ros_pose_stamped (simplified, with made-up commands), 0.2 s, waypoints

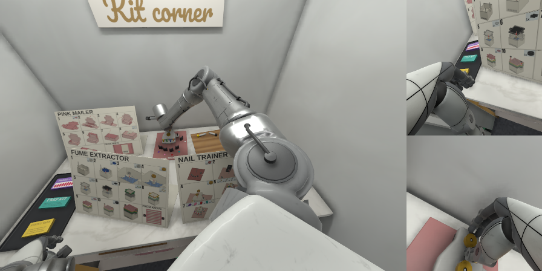R 749 -514 67, -1 -1 -100, 61 -79 0, 30, tips 15 27 134, 26 74 135, 6 74 136, -11 44 71. L 468 134 133, 0 0 -100, -100 0 0, 104, tips 9 10 133, 25 -112 135, 6 -113 135, -11 -113 131. Base. Head -53 41. Camera 106 -69 662, 45 -60 -66, -80 -61 0
right_pose: {position: {x: 0.7487, y: -0.5141, z: 0.0666}, orientation: {x: 0.947, y: 0.322, z: -0.007, w: 0.005}}
right_gripper: {position: 0.0302}
right_thumb: {thumb_x: 0.0147, thumb_y: 0.0274, thumb_z: 0.1344}
right_index: {index_x: 0.0256, index_y: 0.0738, index_z: 0.1354}
right_middle: {middle_x: 0.0064, middle_y: 0.0737, middle_z: 0.1356}
right_ring: {ring_x: -0.0108, ring_y: 0.0437, ring_z: 0.0709}
left_pose: {position: {x: 0.4680, y: 0.1339, z: 0.1327}, orientation: {x: 0.707, y: -0.707, z: -0.001, w: 0.000}}
left_gripper: {position: 0.1037}
left_thumb: {thumb_x: 0.0088, thumb_y: 0.0099, thumb_z: 0.1331}
left_index: {index_x: 0.0249, index_y: -0.1125, index_z: 0.1348}
left_middle: {middle_x: 0.0065, middle_y: -0.1126, middle_z: 0.1353}
left_ring: {ring_x: -0.0114, ring_y: -0.1133, ring_z: 0.1313}
base: {forward: 0.0000, left: 0.0000, turn_left: 0.000}
head: {pan: -0.919, tilt: 0.720}

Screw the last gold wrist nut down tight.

right_pose: {position: {x: 0.7475, y: -0.5132, z: 0.0660}, orientation: {x: 0.855, y: 0.519, z: -0.003, w: 0.000}}
right_gripper: {position: 0.0301}
right_thumb: {thumb_x: 0.0148, thumb_y: 0.0274, thumb_z: 0.1344}
right_middle: {middle_x: 0.0064, middle_y: 0.0736, middle_z: 0.1356}
right_ring: {ring_x: -0.0108, ring_y: 0.0437, ring_z: 0.0712}
left_pose: {position: {x: 0.4686, y: 0.1339, z: 0.1326}, orientation: {x: 0.707, y: -0.707, z: -0.002, w: 0.000}}
head: {pan: -0.917, tilt: 0.721}
